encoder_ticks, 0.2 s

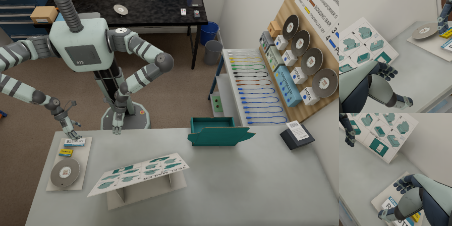R joints 118 32 31 130 14 37 -19, 433 -104 966, -3 29 -96, 99 11 0, 61, tips 12 3 105, 18 77 105, 3 76 105, -11 77 102. L joints 100 45 58 129 35 41 -24, 435 100 966, -2 -29 -96, -100 10 -1, 62, tips 12 -2 105, 18 -76 105, 4 -76 106, -10 -77 102. Torso joints 831. Base. Camera 909 344 1874, -50 7 -86, 14 99 0
3393,2407,2396,3522,2208,2467,1834,61,12,3,105,18,77,105,3,76,105,-11,77,102,3185,2565,2703,3518,2446,2509,1771,62,12,-2,105,18,-76,105,4,-76,106,-10,-77,102,831,0,0,2048

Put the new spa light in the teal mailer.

3393,2404,2397,3522,2211,2468,1838,62,12,2,104,18,77,105,3,76,105,-10,77,102,3185,2569,2703,3518,2443,2508,1767,62,12,-2,105,18,-76,105,4,-77,106,-10,-77,102,831,2,-50,2055
